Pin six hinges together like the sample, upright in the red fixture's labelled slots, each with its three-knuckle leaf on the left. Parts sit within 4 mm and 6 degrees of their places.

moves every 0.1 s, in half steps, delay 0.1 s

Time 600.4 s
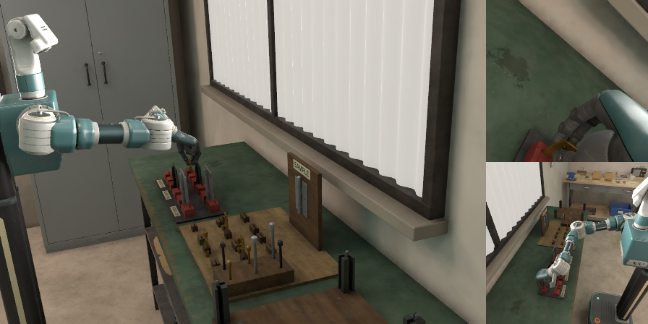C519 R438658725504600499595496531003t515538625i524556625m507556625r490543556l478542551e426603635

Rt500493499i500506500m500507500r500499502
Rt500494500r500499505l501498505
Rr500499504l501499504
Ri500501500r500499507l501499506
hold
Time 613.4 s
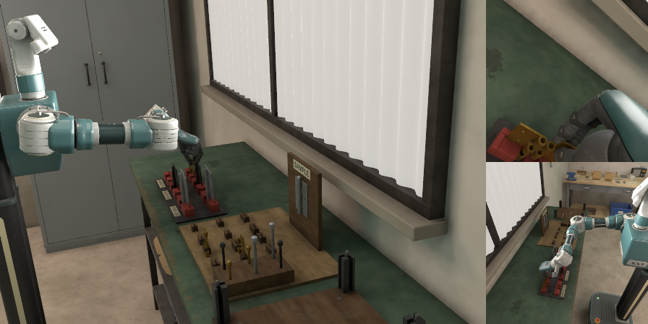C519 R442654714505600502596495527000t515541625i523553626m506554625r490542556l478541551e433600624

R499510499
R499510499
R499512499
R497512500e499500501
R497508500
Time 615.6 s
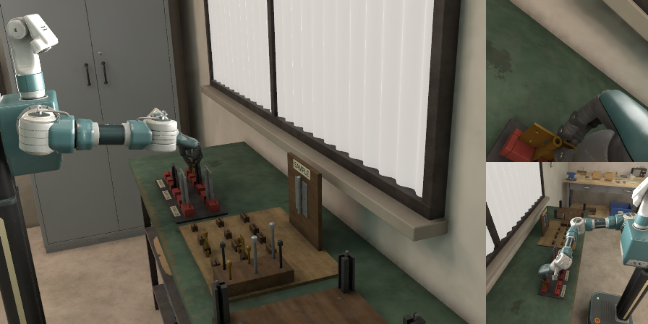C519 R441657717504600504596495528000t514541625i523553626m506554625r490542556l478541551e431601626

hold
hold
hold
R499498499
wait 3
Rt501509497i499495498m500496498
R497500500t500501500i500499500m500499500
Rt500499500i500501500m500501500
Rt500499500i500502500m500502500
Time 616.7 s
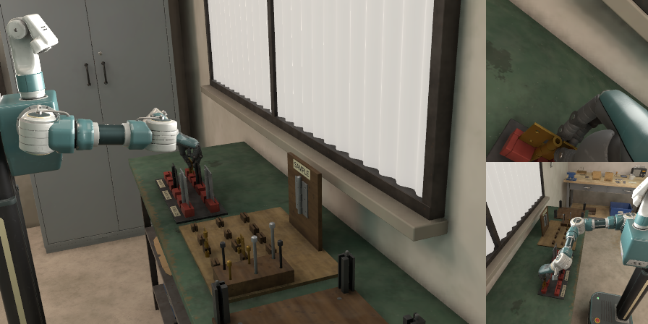C519 R441657716504600504596495528000t514540625i524553626m506554625r490542556l478541551e431601626

Rt500498500i500502500m500502500
Rt500498500i500503500m500503500
R500500500t500492500i500508500m500507500r500498502l500499502
Rr500498506l501498505
Rt501494499m500504500r500499505l500499504
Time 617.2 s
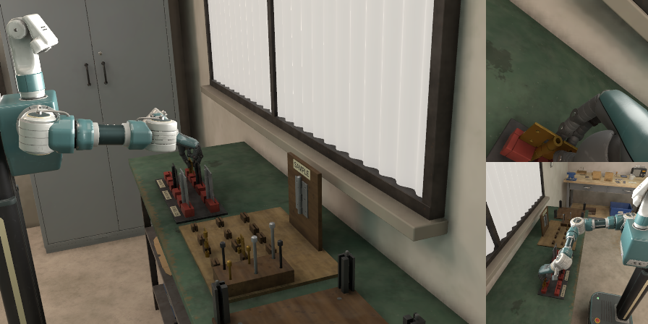C519 R441657717504600504596495528007t514536625i524557626m506559625r490542556l478541551e431601626

R497500500r500499503
Rr500500502l500500502
Ri500500499r500500502
Rr500500502
Rr500500502l500500502
R499488499r500500502
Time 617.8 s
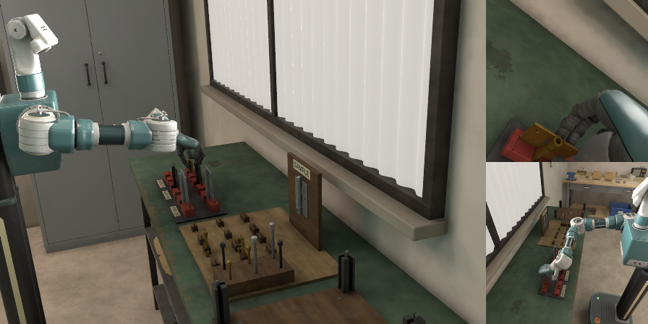C519 R441657717504600504596495528017t515531624i524563625m506563625r490540563l478540557e431602626

R499466499r500500502
R500446494r500500502l501500501
R499436486l501499501
R504436463l501500501
R510442430l500500501
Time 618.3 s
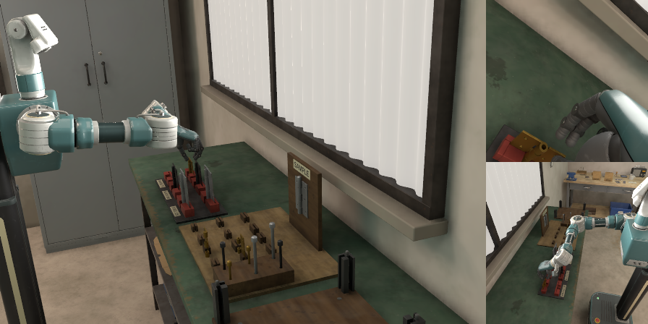C519 R441646715504600504596495528017t515531624i524563625m506563625r490540566l479539559e434596622

R515456405e531476408
R516468392500500503500e527484394
R517478388e520486390
R517480388
R517482393497498500500
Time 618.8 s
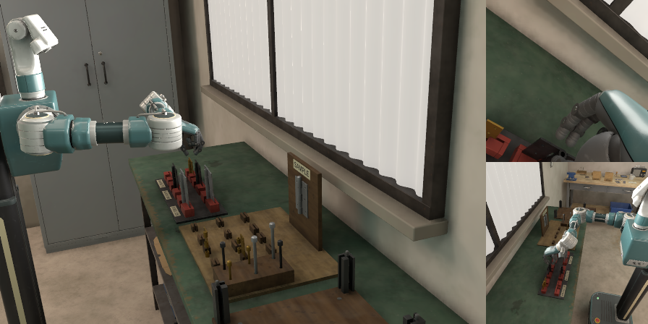C519 R445637692503600504596495528017t515531624i524563625m506563625r490540566l479539560e439592602

R513484403
R514488412497498503500
R512494413e487492403
R514498406e478494400
R516496398497498500500e469494386
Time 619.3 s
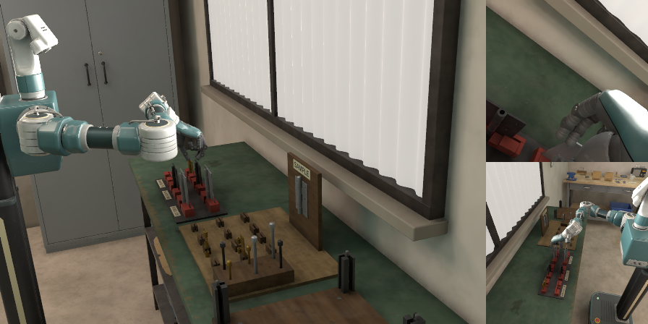C519 R449634667502600503596497529017t515531624i524563625m506563625r490540566l479539560e438590575

R517496390e458498381
R516500386497498503500e446498379
R517502388e436496383
R517508388
R517512388499498501500
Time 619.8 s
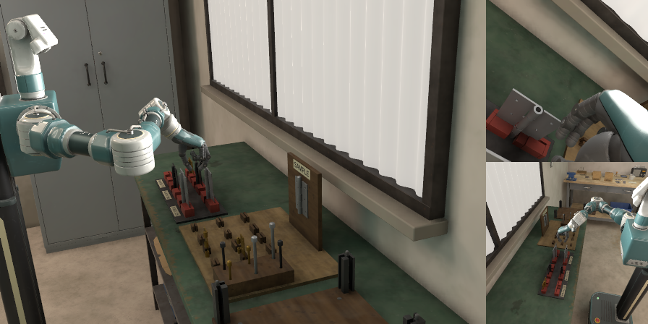C519 R454634638502600502595498531017t515531624i524563625m506563625r490540566l479539560e427589546

R517512388
R519514389499498501500
R516516389
R517516388497500500500
R517516388497500500500
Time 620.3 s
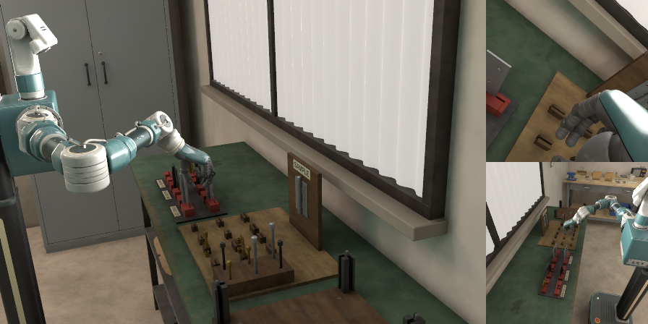C519 R459637609501600502595499532017t515531624i524563625m506563625r490540566l479539560e405589523

R519516389
R516516389
R516518395499500501500
R514522406
R512526429
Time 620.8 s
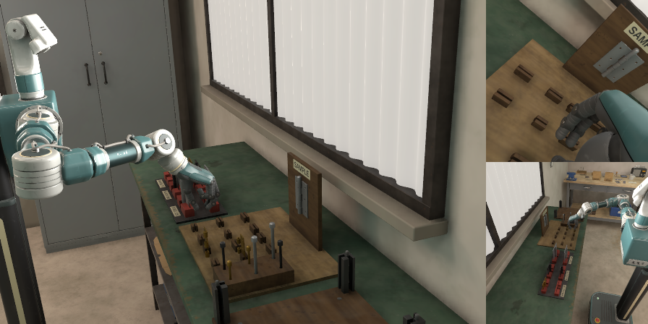C519 R464642580500600500595500532017t515531624i524563625m506563625r490540566l479539560e384586512

R504530457e478502491
R499526483
hold
R499502501
hold
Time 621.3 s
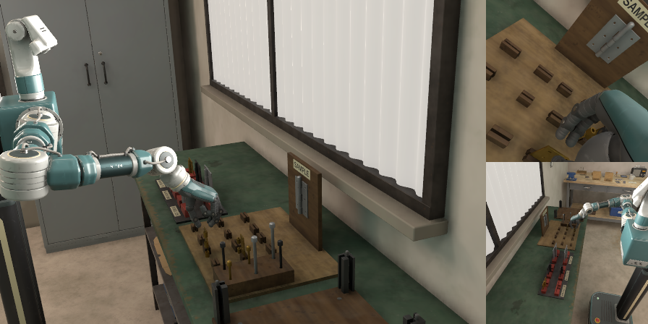C519 R466648569500600500595500532017t515531624i524563625m506563625r490540566l479539560e379586510

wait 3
R497498503
hold
hold
R497498503
hold
R497500503
R499516501
R497534503500498500500
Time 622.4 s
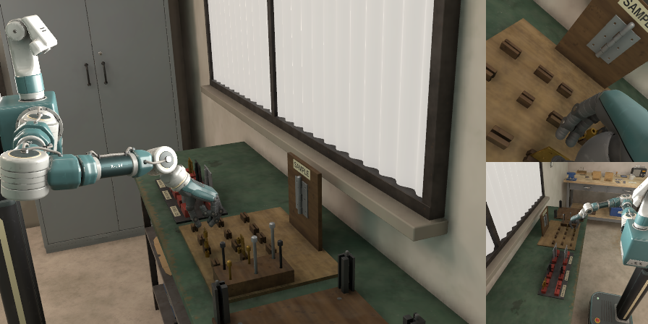C519 R466648570500600500595500532017t515531624i524563625m506563625r490540566l479539560e379586510

R497540500
R496536502
R497520500
hold
hold
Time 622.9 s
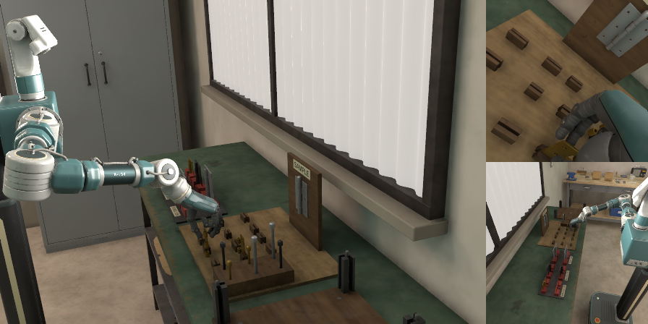C519 R466656570500600500594500533017t515531624i524563625m506563625r490540566l479539560e381587511

Rt500501500i500499500m500498500
Rt500504500i500496500m500495500
hold
Rt500504500i500496500m500495500
Rt500503500i500496500m500495500
Rt500503500i500496500m500495500
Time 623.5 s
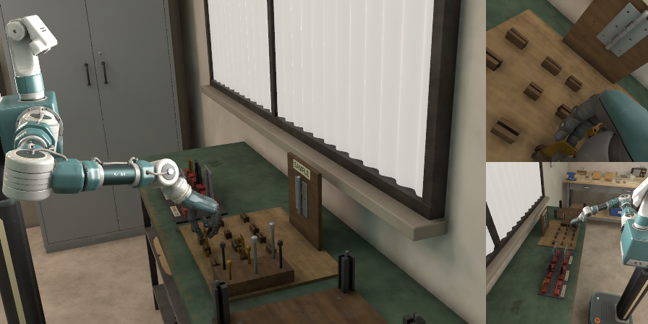C519 R466656570500600500594500533007t515535624i524558625m506556625r490540566l479539560e381587511

Rt500503500i500496500m500495500
Rt500503500i500496500m500496499
Rt500504500i500496500m500499499
Rt500501500i499500500m500498499
Rt500506498i499498499m500496498r500500499l500500499
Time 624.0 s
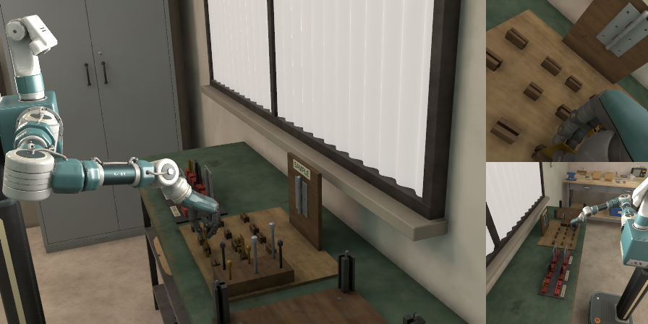C519 R466656570500600500594500533000t515538625i524553626m506553625r490540566l479539560e381587511

Rt501511496i499496498m499493497r500500497l501500497
Rt501513495i499495497m499492496
Rt501513495i499494497m499492496r500500497
Ri499495498r500500497l500500498
Rl500500498
Rr500500497l500500498
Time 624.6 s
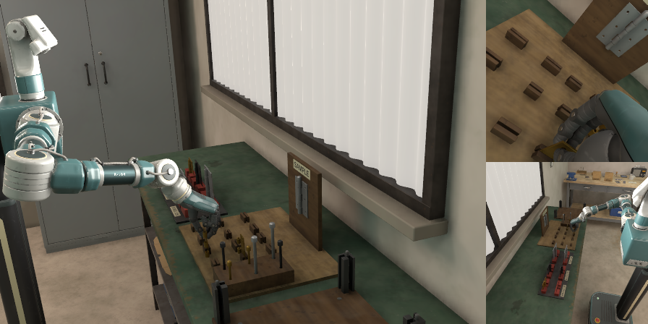C519 R466656570500600500594500533000t515540624i523553624m506552625r490540562l479539556e381587511

R497496503m500492496r500500497l501501498
R497480503
R497462503t501512496r500501497l500501498
R497456500
R497462500
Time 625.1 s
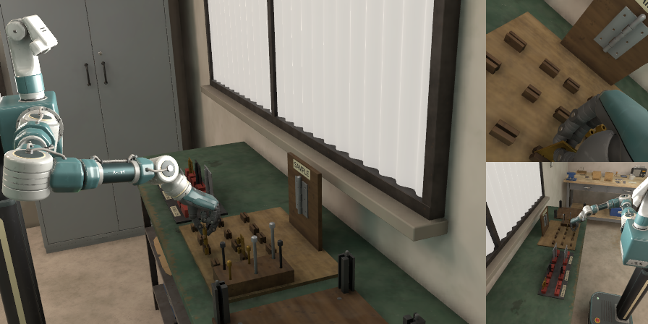C519 R466653570500600500594500533000t516539624i523553625m507552625r491540558l479541553e380586511

R497476503r499501499l500501498
hold
hold
Ri499494498m499493497r500502499
R497496503
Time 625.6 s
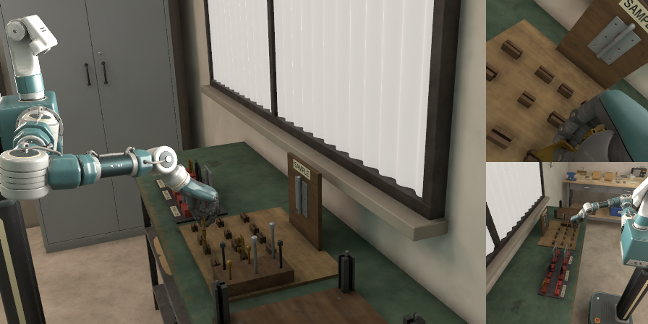C519 R466648570500600500594500533000t516539624i523553625m507552625r490542556l478542551e379586510

R493482516
R487464534
R478454564
R469456592
R466456605
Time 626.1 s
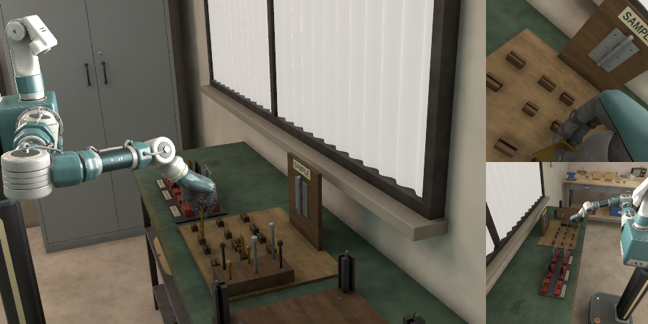C519 R464642576500600500594500533000t516539624i524553625m507551625r490543556l478542551e381586511

R464458606
R464460606
R463460607500498497500e579496541
R463458607e584488551
R463458607e587488559
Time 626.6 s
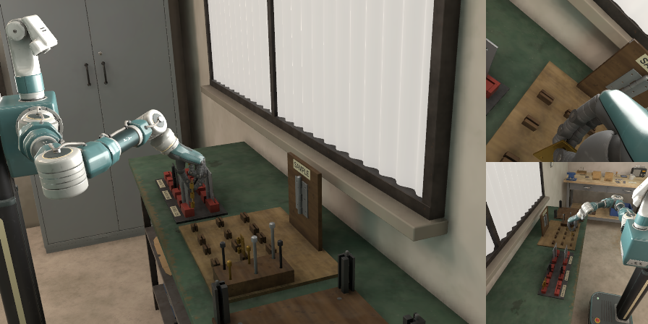C519 R454631606501600500594499534000t516539624i524552625m507551626r490543556l478542551e403587522

R464462603
R465462599
R469472586500498500500e566482573
R472482577
R472490583
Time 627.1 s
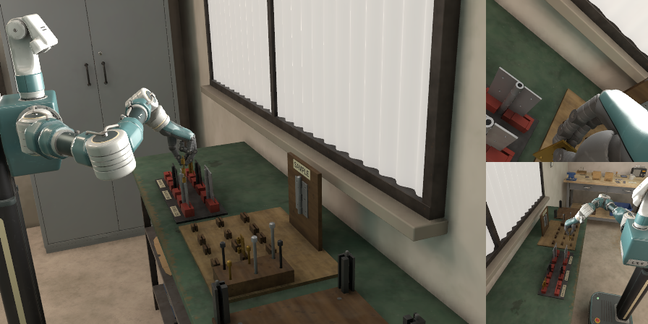C519 R446623631501600500594499535000t516539624i524552625m507551626r490543556l478542551e423584541

R467496597501498499500
R464498609
R462500612t502513495i498495498e550486623
R460500613
R460500613500498497500
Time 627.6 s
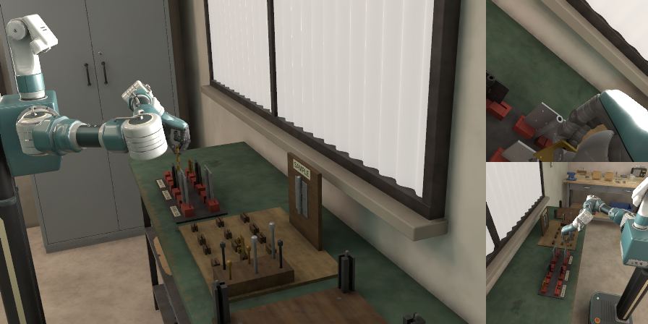C519 R439622653501600500594499535000t516539624i524553625m507551625r490543556l478542551e435582564

R462506612
R462512612
R460516610501498499500e499502622
R461518609e490500616
R463520610e483504612
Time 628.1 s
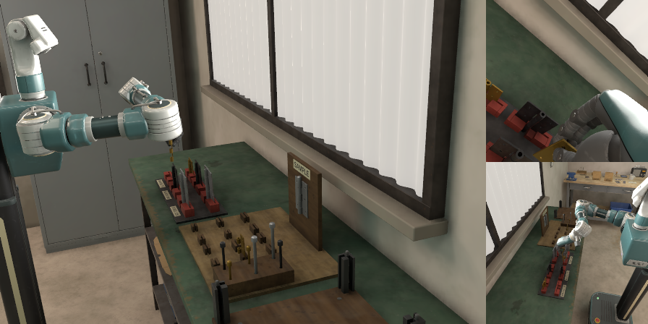C519 R429624682502600500593498536000t516540624i523553625m507551625r490543556l478542551e440582598

R464526609e477512607
R465542602
R468558590501498499500
R473568576
R478566562
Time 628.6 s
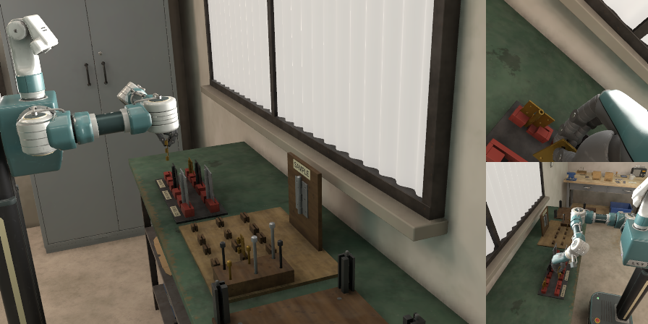C519 R421634709502600500593498537000t516540624i523553625m507551625r490543556l478542551e433586625

R484556540
R491542522
R496526507
R499514501
R499506499e499520499
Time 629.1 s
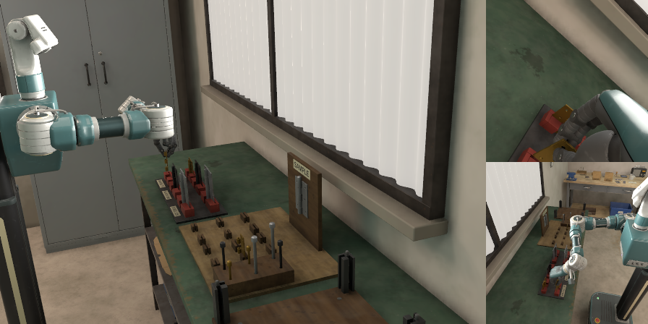C519 R417647719503600500593497537000t516540624i523553625m507551625r490543556l478542551e429594634

R499504499e499522499
R499504499t500512495m499493496e499518499
hold
hold
hold
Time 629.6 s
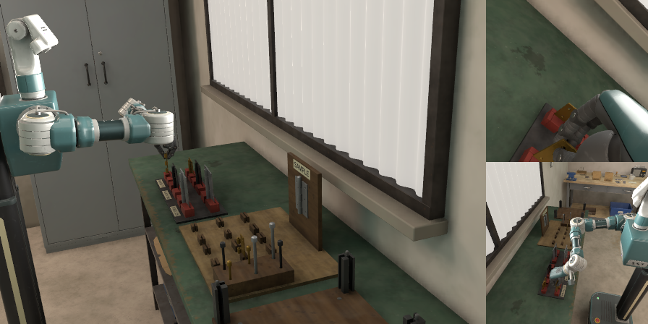C519 R417648719503600501593497537000t516539624i523553625m507551625r490543556l478542551e428597633

hold
hold
R497500497
R498500496
hold
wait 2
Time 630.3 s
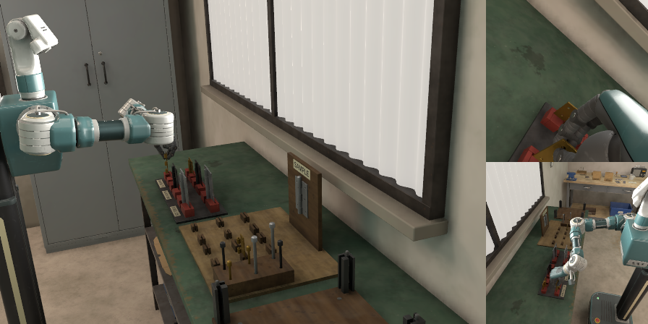C519 R418648718503600501593497538000t516539624i523553625m507551625r490543556l478542551e429597633

R497500500500498500500
R497500500500494497500
R499502499503492494500
R499502499504490493500
R497502497503492494500
R499502499e503512491
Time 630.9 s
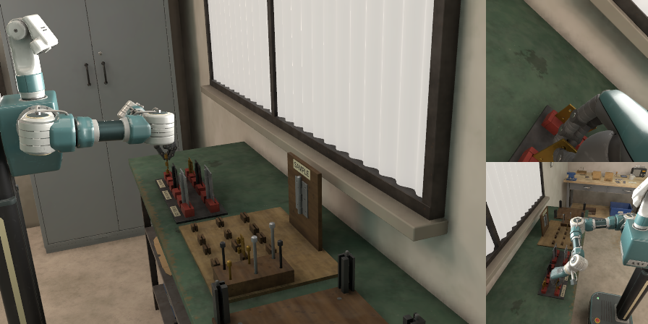C519 R418649718507600503590493543000t516539624i523553625m507551625r490543556l478542551e429597631

R500504500500498500500e500520494
R501506499e500520494
R503508497e500518494
R503510497e500516494
R501510499e497514500
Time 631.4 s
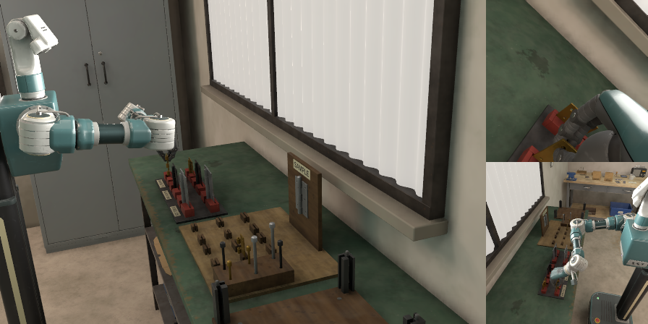C519 R418651718506600503589493544000t516539624i523553625m507551625r490543556l478542551e429602630

R497510500e499510499
R497512500e499510499
R497512500e500506497
R499512499
R497510500
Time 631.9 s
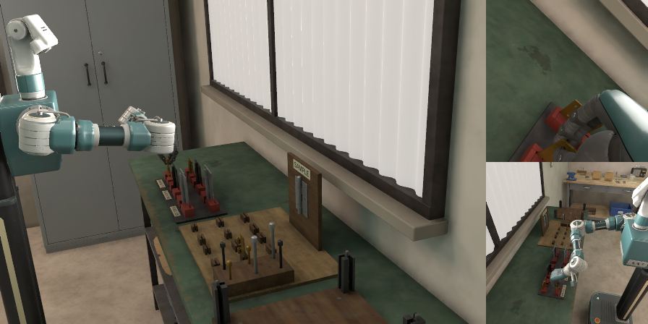C519 R418654718507600503589493544000t516539624i523553625m507551625r490543556l478542551e429604630

R497510500
R497510500
R499512499
R499512499e497516497
R499512499e497518497
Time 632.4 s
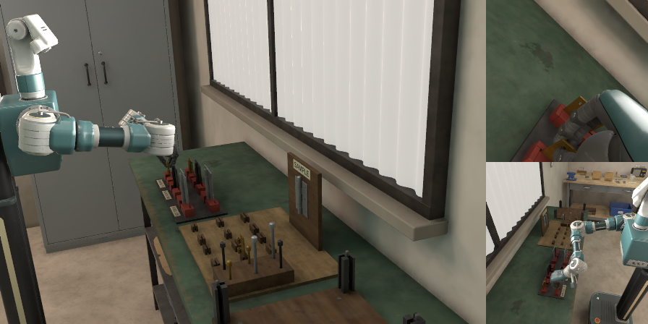C519 R418657718507600503589493544000t516539623i523553625m507551625r490543556l478542551e429606630

R497508500e498514496
R499498499
hold
hold
R497500500
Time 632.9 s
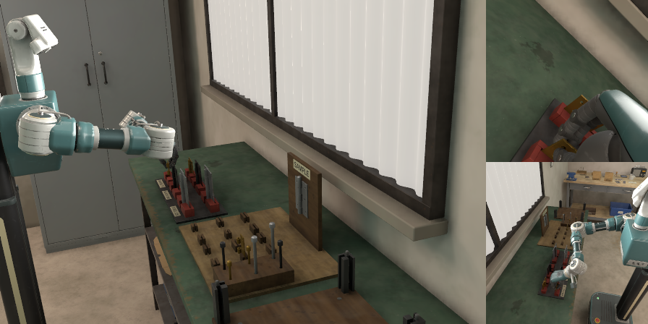C519 R418657718507600503589493544000t516539623i523553625m507551625r490543556l478542551e428608630

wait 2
Rt500512496i500495498m499494497
Rt500506498i500498499m499497499
Rt500499500i499500500m500501500
Ri499501500
Rt500498500i500502500m500502500
Rt500498500i500502500m500502500
Rt500497500i500503500m500503500
Rt500494500i500507500m500509500r500499502l500499501
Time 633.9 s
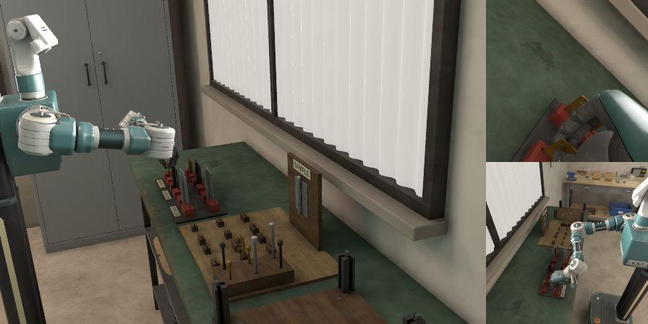C519 R418657718507600503589493544003t516537624i523556625m507554625r490543556l478542551e428608630

Rt499495500r500498506l500498505
Rt499497501i501505500r500498504l500498504
Rt499499501r500499507l501499506
Rr500499505
Rr500499505l501500504
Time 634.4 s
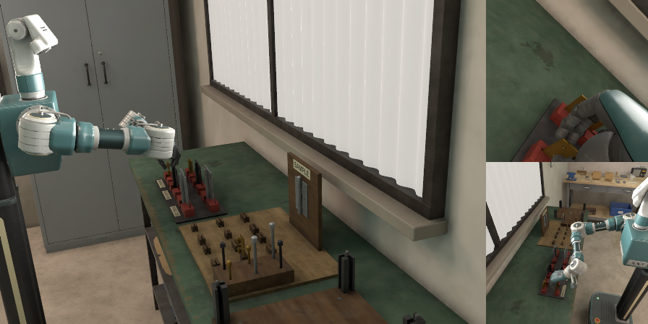C519 R418657718507600503589493544016t515531624i524563625m507562625r490541561l478539555e428608630

R499484501r500500502l500500502
R497462500r500500501
R501444493t500499500
R508440480e516466482
R520444455e525464461
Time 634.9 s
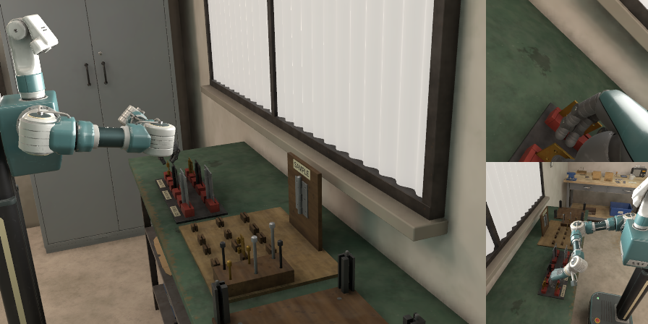C519 R419649717507600503589493544016t515531625i524563625m507562625r490540566l479539559e430603628

R531452428
R541462407
R544470397499502501500
R546474395e526486390
R544478397499502501500e519484386
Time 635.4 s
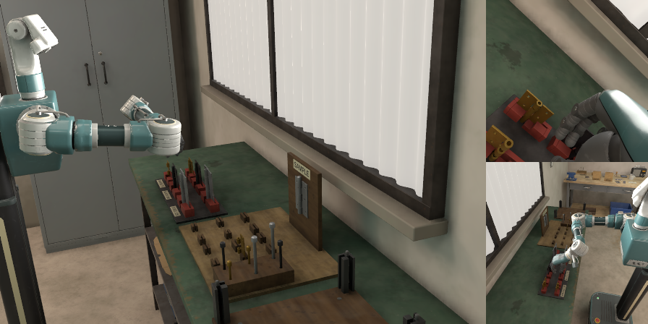C519 R428639696506600503590493543017t515530625i524563625m507562625r490540566l479539559e438598605

R543480398499502501500e511486382
R544480399499504501500e503488382
R542484405e495490388
R538488412499502501500e486492400
R538496412497502503500e479496399
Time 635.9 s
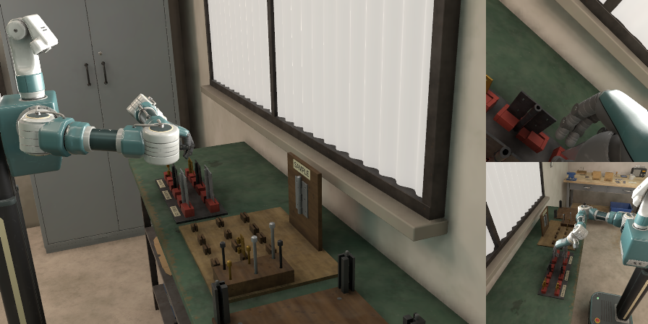C519 R439634673506600503591494542017t515530625i524563625m507562625r490540566l479539559e439595582

R543498404499504501500e469496392
R544500397499504501500e460492384
R546500395499504501500
R546500395499504501500
R544502397499504501500
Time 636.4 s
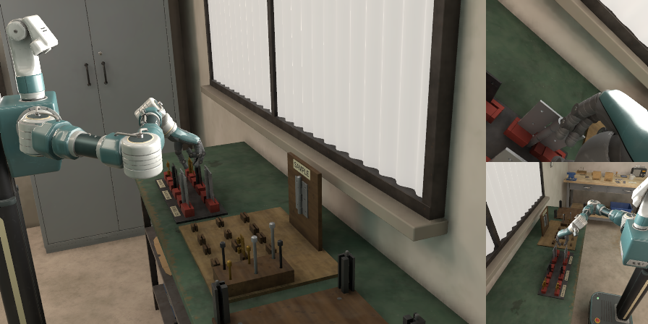C519 R450634647504600502592495539017t515530625i524563625m507562625r490540566l479539559e431594554

R544504397499504501500
R547508396499504501500
R547510396500504503500e431486425
R546510395
R544510397499502501500
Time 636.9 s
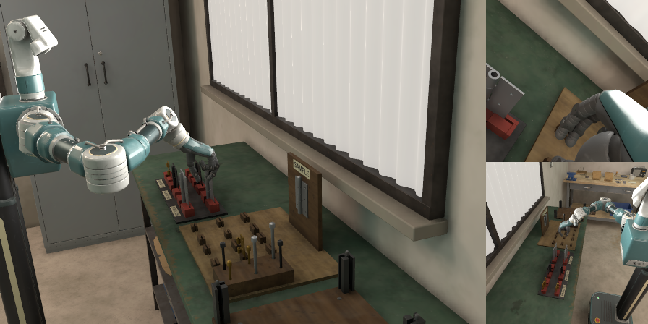C519 R463636620502600501593498536017t515530625i524563625m507562625r490540566l479539559e414592531

R544514397499502501500
R546512398499504501500
R546510395
R546510395499502501500
R546510395499502501500
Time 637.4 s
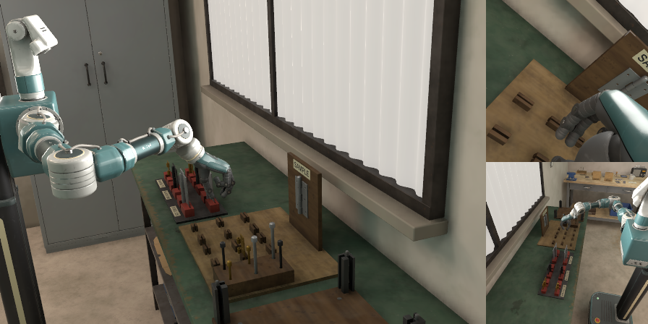C519 R476639590501600500594499534017t515530625i524563625m507562625r490540566l479539559e397590518

R544512397
R544510397
R540514404500502500500
R537520417
R526524440
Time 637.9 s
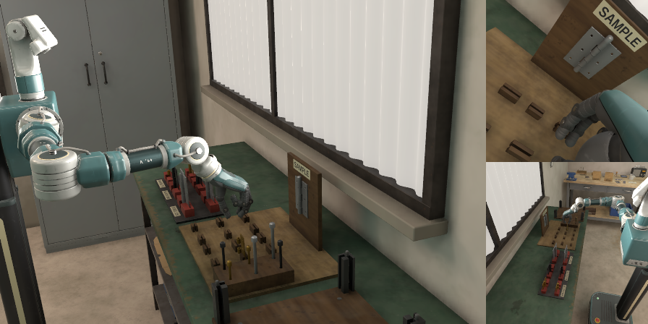C519 R487642566500600500594500533017t515530625i524563625m507562625r490540566l479539559e393589516

R514528467
R502522489
R499510499499500499500
hold
hold
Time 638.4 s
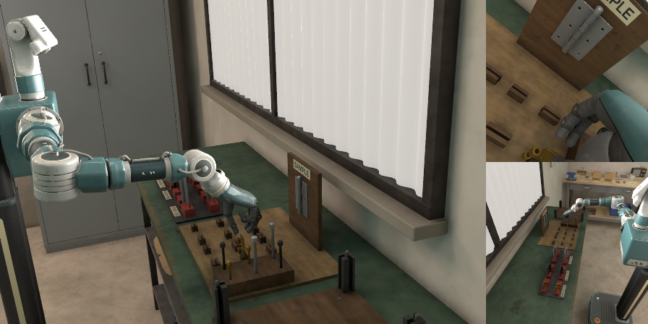C519 R491648557500600500594500533017t515530625i524563625m507562625r490540566l479539559e393590516

hold
hold
R496498504
hold
R497498503
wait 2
R497502503
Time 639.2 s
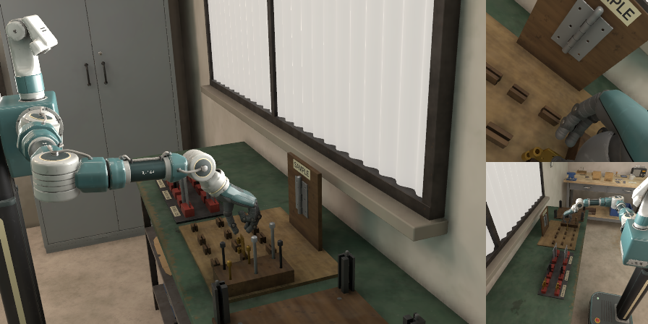C519 R491648557500600500594500533017t515530625i524563625m507562625r490540566l479539559e393590516

R497518503
R499536501
R499540501
R499532501
R497518500
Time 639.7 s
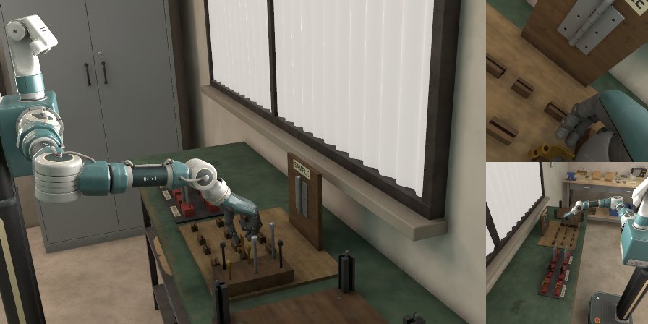C519 R492655557500600500594500533017t515530625i524563625m507562625r490540566l479539559e394591516

hold
hold
Rt500504500i500498500m500497500
Rt500506500i500496500m500495500
Rt500506500m500495500
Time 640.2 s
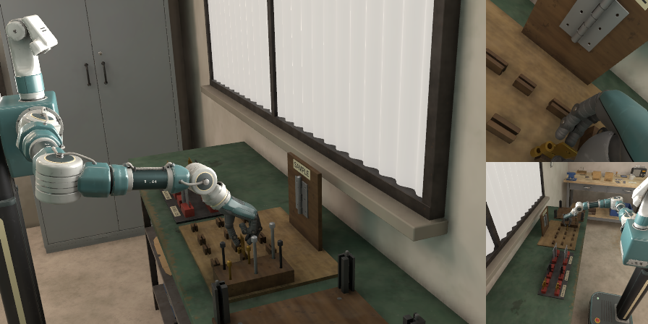C519 R492656557500600500594500533012t515533625i524561625m507560625r490540566l479539559e394591517

Rt500506500i500496500m500494500
Rt500506500i500496500m500494500
Rt500505500i500496500m500494500
Rt500505499i500495500
Rt500501499i500495500m499499499
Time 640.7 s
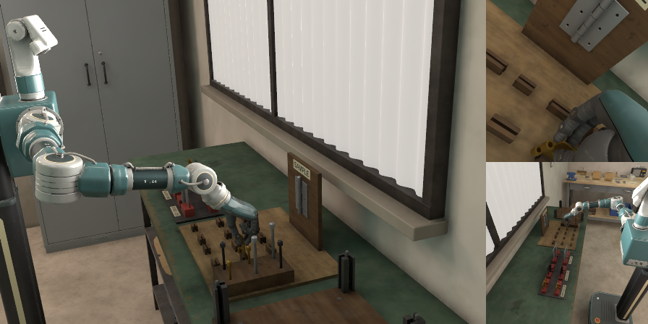C519 R492656557500600500594500533000t515539625i524555625m507554626r490540566l479539559e394591517

Ri500495500
Rt501508498i499499499m499495498
Rt502515495i499498498m500493497r500500497l500500498
R497494503t502519493i498496497m500491496
R497478503t502517494i498494497l501500497
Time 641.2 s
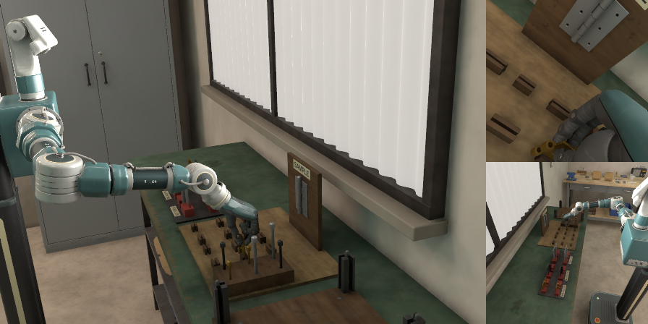C519 R491656557500600500594500533000t515540624i524554625m507553626r490540564l478539558e394591517

R497460503t501515495r500500497
R499454501m498491496l501501498
R499460501r500500497l500501498
R499478501
Rt501516494m499492496r500500497l500500498
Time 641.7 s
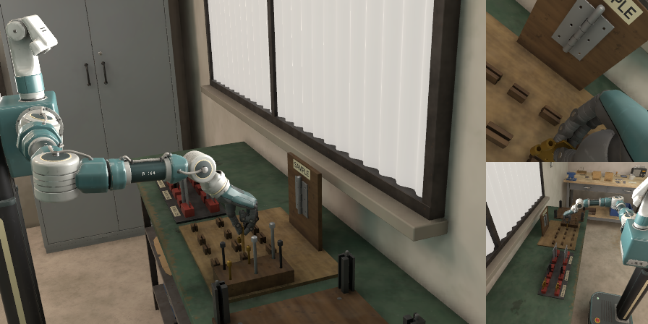C519 R492648557500600500594500533000t515540625i523554625m506552626r490540560l479540554e394590516

R496498502
Rr500501497l500501498
R496494504
R491482516
R483466536t500515494r499501499l500501499
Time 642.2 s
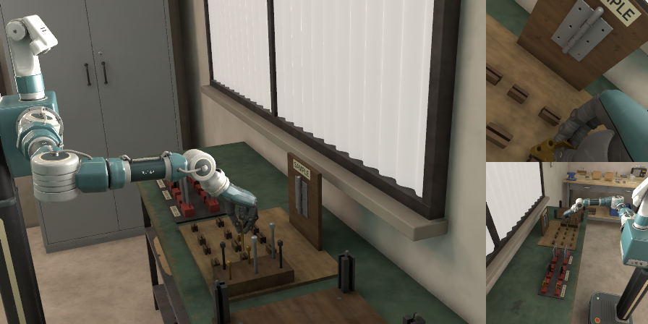C519 R491647558500600500594500533000t515541625i523554625m506552626r491541557l478541552e393590516

R468460563
R458464586e506492500
R451468599r500501499e512494505
R451468602e520496508
R451472602500498500500
